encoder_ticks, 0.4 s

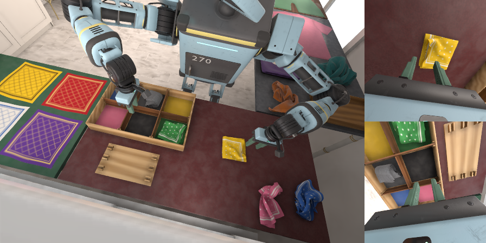R joints 144 59 -122 121 101 -78 -33, 419 -289 203, 1 1 -100, 100 -1 1, 30. L joints 70 65 -57 122 78 -86 -125, 401 284 88, 1 -17 -99, 6 -98 17, 43. Torso joints 444. Base. Camera 785 -43 793, -51 -4 -86, -22 97 9
3683,2724,660,3424,3200,1165,1668,30,2844,2783,1405,3435,2938,1069,625,43,444,0,0,2048

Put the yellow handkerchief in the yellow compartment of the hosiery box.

3683,2724,660,3423,3200,1165,1667,30,2839,2765,1386,3451,2896,1052,658,46,444,0,0,2048
